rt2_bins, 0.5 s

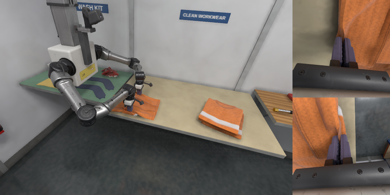R 492 -126 856, 2 0 -100, -1 -100 0, 3. L 494 117 855, 1 0 -100, -1 -100 0, 4. Base. Camera 789 -926 1555, -18 80 -57, 97 25 5

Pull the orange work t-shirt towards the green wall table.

0 115 128 115 128 130 128 254 116 128 116 128 131 128 254 128 128 128
